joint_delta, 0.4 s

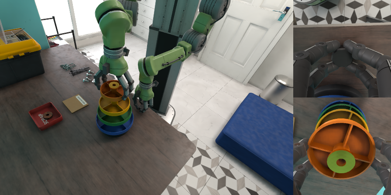R joints -21 15 39 55 125 142 56, 551 -19 225, 0 0 -100, 0 100 0, 91, tips 19 -55 148, 18 52 147, -18 52 147, -18 -54 147. L joints -24 -8 22 75 146 108 56, 406 53 22, 0 0 -100, 40 92 0, 4, tips 20 9 144, 18 -11 145, -18 -12 145, -18 12 145. Torso joints 803. Base. Camera 932 227 632, -69 -21 -69, -40 91 12

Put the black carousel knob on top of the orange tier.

R500502463515532454529486t500505501i500491501m500491501r500510501 L500500500500500500500496t498483491i500529483m500527485r500471484 B500500500
